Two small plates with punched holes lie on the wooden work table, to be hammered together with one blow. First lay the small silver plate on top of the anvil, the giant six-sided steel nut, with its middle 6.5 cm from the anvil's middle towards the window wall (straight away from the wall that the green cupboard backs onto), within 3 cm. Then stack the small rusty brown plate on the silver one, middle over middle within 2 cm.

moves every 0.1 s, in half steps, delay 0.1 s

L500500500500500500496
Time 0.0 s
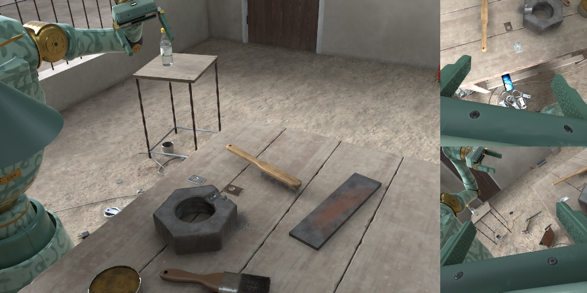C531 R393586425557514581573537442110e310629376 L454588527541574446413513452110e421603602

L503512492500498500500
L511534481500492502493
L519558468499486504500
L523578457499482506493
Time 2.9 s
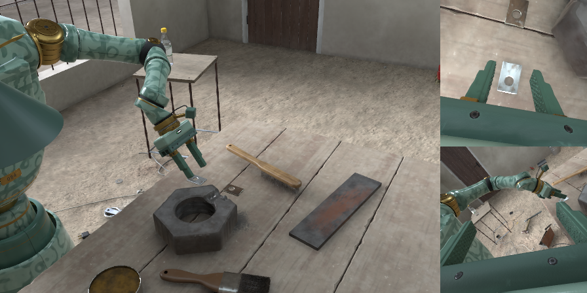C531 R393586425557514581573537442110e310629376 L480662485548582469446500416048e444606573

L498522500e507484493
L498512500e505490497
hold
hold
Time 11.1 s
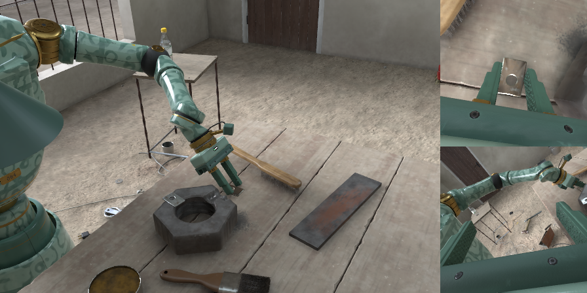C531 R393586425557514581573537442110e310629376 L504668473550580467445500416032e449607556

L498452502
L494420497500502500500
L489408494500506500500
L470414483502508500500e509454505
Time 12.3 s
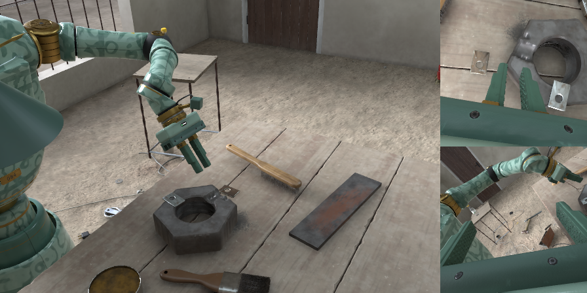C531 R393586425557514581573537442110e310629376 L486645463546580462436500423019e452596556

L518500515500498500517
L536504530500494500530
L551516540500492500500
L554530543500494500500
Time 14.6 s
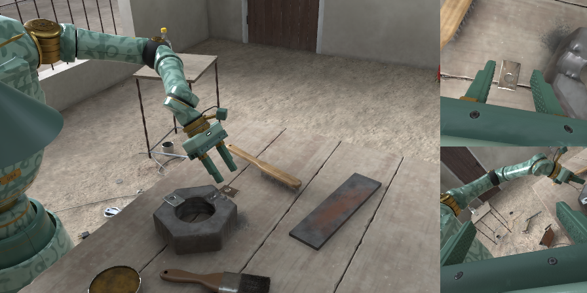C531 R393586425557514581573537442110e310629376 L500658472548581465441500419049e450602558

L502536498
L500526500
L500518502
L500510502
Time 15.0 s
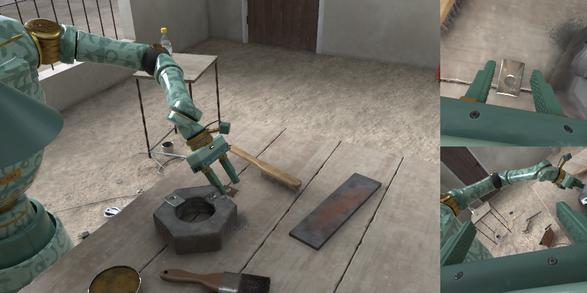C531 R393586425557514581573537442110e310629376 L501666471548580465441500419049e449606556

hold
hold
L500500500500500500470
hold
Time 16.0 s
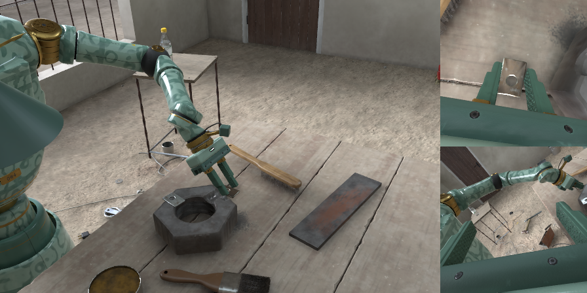C531 R393586425557514581573537442110e310629376 L501668471548580465441500419032e449607556

L492408497500502500500
L483400493500504502500e511448510
L457414477500508500500
L427446463500510500500
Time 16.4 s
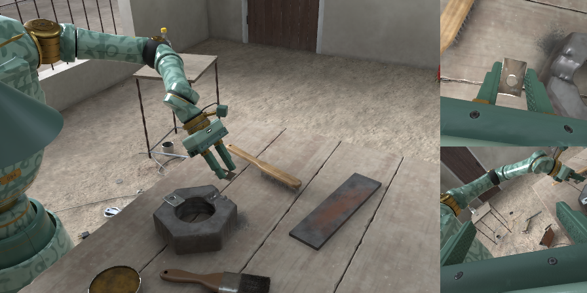C531 R393586425557514581573537442110e310629376 L500651471548580464440500420032e451599558

L404476451500512500500
L397494446500512500500
L397504446500512500500
L402506449500510500500
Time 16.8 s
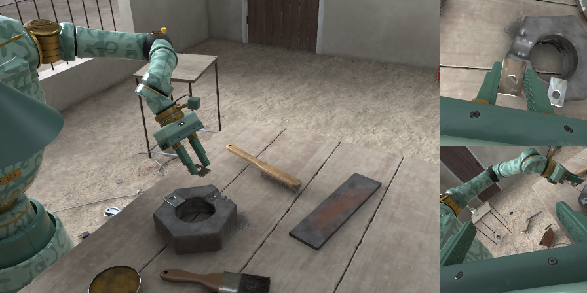C531 R393586425557514581573537442110e310629376 L484644463545580461435500424032e452597555

L421504460500508502500
L447500474500506502500
L473500488
L490500497500502500500
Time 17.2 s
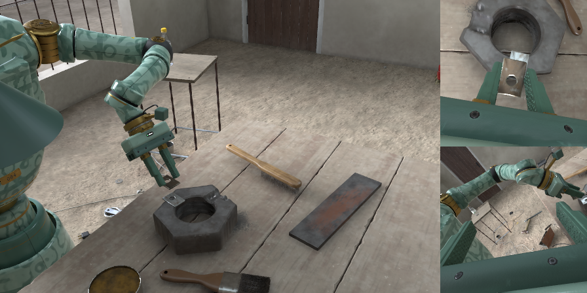C531 R393586425557514581573537442110e310629376 L465645453542580458430500429032e453598547

hold
hold
L512510490
L521520479
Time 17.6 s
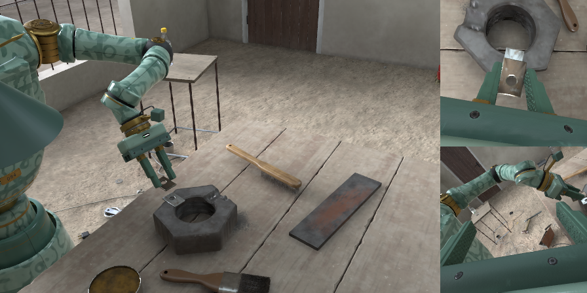C531 R393586425557514581573537442110e310629376 L464645452542580458429500430032e453598547

L522526475
L517528482
L509524491500500498500
L505520497e499504494
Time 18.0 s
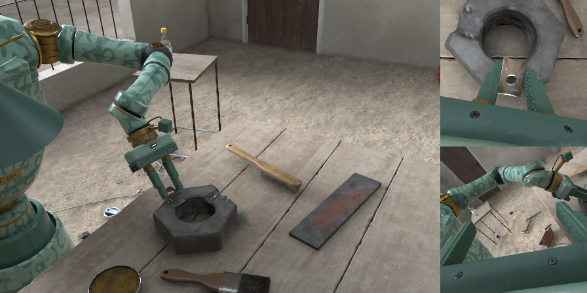C531 R393586425557514581573537442110e310629376 L468651448541581458429500430032e452602543

L500512500
hold
hold
L498504502502500500515
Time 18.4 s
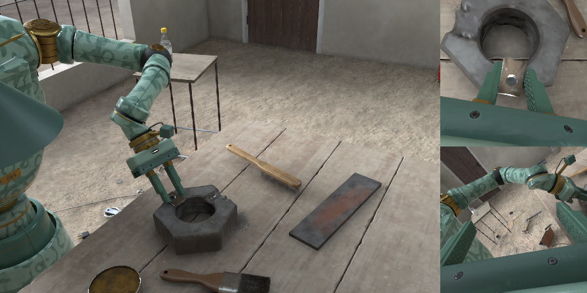C531 R393586425557514581573537442110e310629376 L469653447542580458429500430032e452602542

hold
hold
hold
L500484502
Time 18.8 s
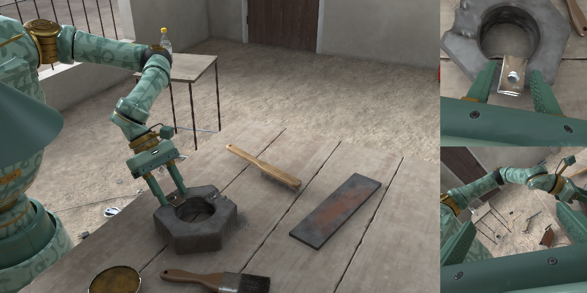C531 R393586425557514581573537442110e310629376 L469654447542580458429500430047e452602542

L497460504
L486436512
L472420526
L462414541
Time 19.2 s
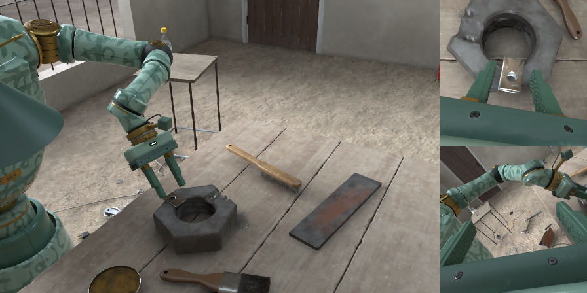C531 R393586425557514581573537442110e310629376 L468647448542580458429501430047e453598543

L452418547500500502500
L455432544
L467452533
L481470519
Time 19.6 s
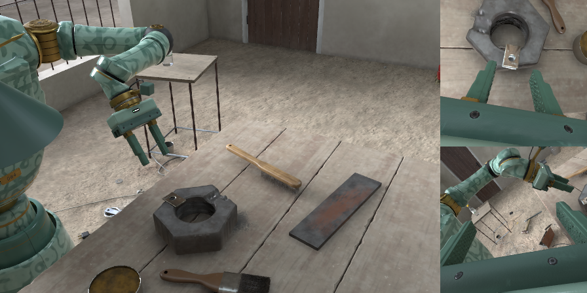C531 R393586425557514581573537442110e310629376 L459630457542580458429500430047e454589550

hold
hold
hold
hold
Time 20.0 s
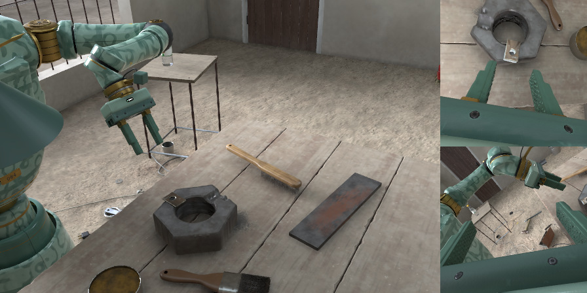C531 R393586425557514581573537442110e310629376 L457626459542581458429500430047e454587552

hold
hold
hold
hold
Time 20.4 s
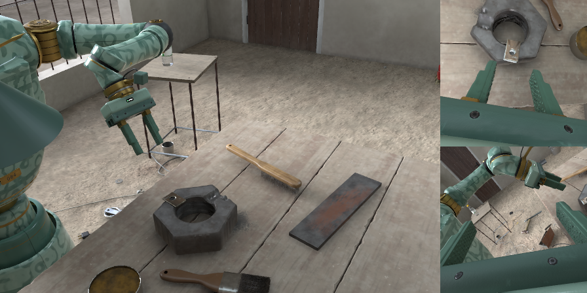C531 R393586425557514581573537442110e310629376 L457626459542581458429500430047e454587552

hold
hold
hold
hold
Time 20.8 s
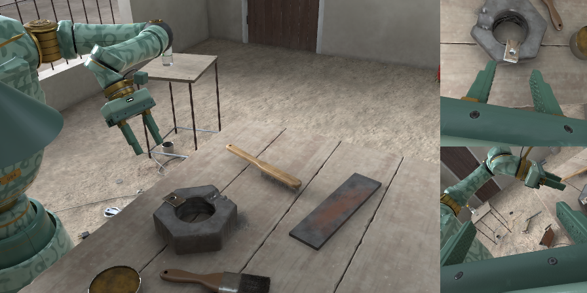C531 R393586425557514581573537442110e310629376 L457626459542581458429500430047e454587552

done
